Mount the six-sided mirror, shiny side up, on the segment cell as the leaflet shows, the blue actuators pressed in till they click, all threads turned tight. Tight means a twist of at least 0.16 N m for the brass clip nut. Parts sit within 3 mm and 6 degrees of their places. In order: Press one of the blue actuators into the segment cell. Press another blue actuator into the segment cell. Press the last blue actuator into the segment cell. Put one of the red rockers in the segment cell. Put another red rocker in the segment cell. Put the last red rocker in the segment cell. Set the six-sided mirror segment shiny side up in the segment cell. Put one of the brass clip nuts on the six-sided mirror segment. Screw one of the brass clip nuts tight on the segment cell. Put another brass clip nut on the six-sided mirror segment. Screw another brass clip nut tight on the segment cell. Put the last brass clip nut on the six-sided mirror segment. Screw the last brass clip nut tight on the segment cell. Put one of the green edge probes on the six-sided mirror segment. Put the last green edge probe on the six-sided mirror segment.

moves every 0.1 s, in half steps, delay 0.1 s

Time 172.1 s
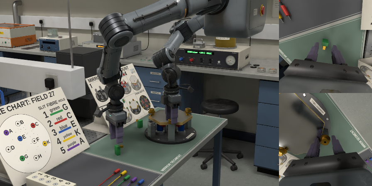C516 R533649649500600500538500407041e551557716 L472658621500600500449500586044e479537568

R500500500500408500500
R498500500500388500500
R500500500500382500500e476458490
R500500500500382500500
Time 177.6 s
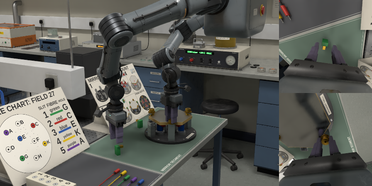C516 R532649649500600500557500418026e550556716 L472658621500600500449500586044e479537568

hold
hold
hold
R500500498500522500500
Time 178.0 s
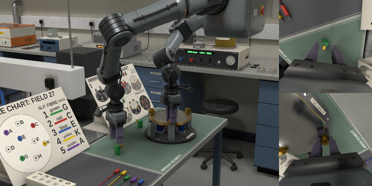C516 R533649649500600500538500407025e550556716 L472658621500600500449500586044e479537567

R500500498500540500500
R500500500498530500500
hold
R500500500500502500500
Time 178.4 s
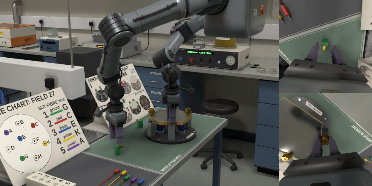C516 R533649649500600500520500402025e551558716 L472658621500600500449500586044e479537567

hold
R500500498500504500500
R500500498500522500500
R500500498500540500500e504506499
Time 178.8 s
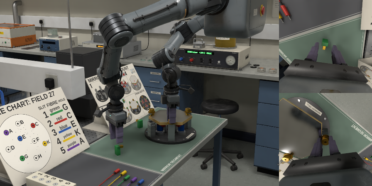C516 R533649649500600500517500401025e551558716 L472658621500600500449500586044e479537567

R500500500500530500500
R500500498500512500500
hold
hold
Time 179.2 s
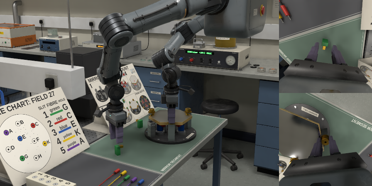C516 R533649649500600500501500400025e552559716 L472658621500600500449500586044e479537568

R500500498500502500516
hold
hold
R500500500
hold
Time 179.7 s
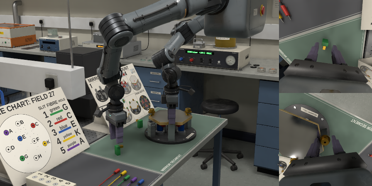C516 R533649649500600500500500400041e552559716 L472658621500600500449500586044e479537568

hold
hold
R501480504500498500500e490480508 L500510500
R504460511500492500500e477458517 L500522500
R511456533500474500500e473436535 L502534500500502502500
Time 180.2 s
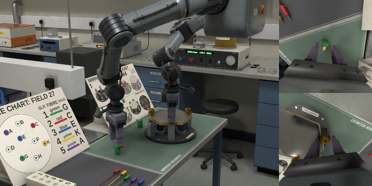C516 R533646650499600500501500400041e551557717 L473660621500600500449500586044e479537568

R521462557500454498500e475420552 L502542499500504502500
R532476582500436498500e490422569 L504538499
R537492597500424500500e509440582 L500526498500500500460
R539500602500420500500e524452588 L500514500500500500460
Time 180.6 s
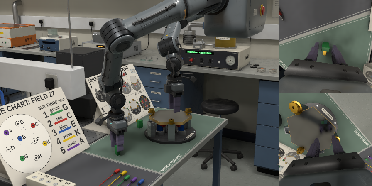C516 R538639664499600501539501408041e547542728 L473668621500600500451500587044e480542571

R539500604500418498500 L500504502500500500460
R537500603500418498500
R538500601498418500500 L500500498500500500465
R539500602498416500500e562466585
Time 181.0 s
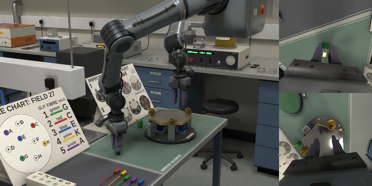C516 R546639687500600500585500448041e553532747 L473669621500600500451500587023e480542572

R539500604500416500500e584488588
R538502601500418500500e607510587
R539504604500418500500e607496577
R539506604502416500500e592472563
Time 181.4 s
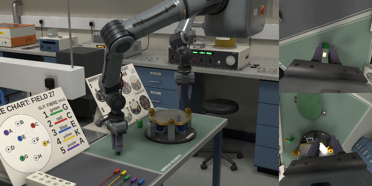C516 R555639709500600499600500508041e572528766 L473669621500600500451500587023e480543572

R537506603502416500500 L500496500
R538508600500418500500e595478543 L500480500
R535508597500422500500e614500539 L501458502
R530506579500434500500e607512527 L508436510
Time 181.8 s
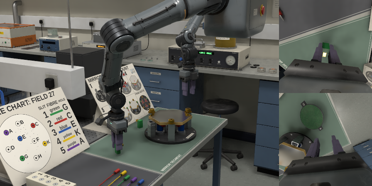C516 R563641732500600500576500565041e592523778 L473666621500600500451500587023e480541571

R523504559500452500500e583512516 L518424521
R511504533500472500500e548510507 L532426538
R504502511e512504501 L545436552500502498500
L557446563
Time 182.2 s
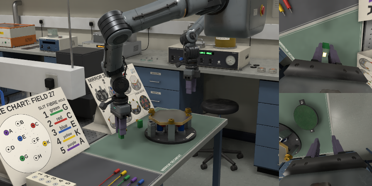C516 R567642742500600500553500585041e610525782 L478650627500600500451499587023e478534568

L561452570
L565456573498502500500e482494566
L565456573
L565462573500502500500
